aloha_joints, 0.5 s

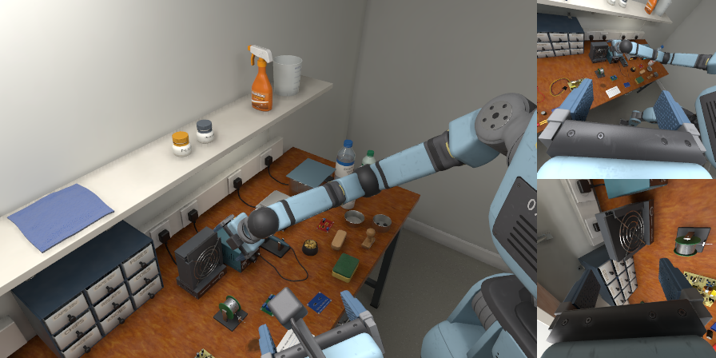R joints 29 35 -36 94 6 -89 -16, 660 -405 275, 45 -47 -76, -54 54 -65, 91. L joints 54 31 -34 105 -79 72 -15, 585 104 632, 3 -92 -39, -96 -14 25, 94. Torso joints 541. Camera 676 347 1027, -13 -80 -58, -99 15 1
[0.948, 0.539, -0.585, 1.829, -1.376, 1.250, -0.270, 1.00, 0.513, 0.617, -0.625, 1.635, 0.097, -1.546, -0.281, 0.97, 0.541]

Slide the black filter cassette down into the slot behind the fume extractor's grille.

done
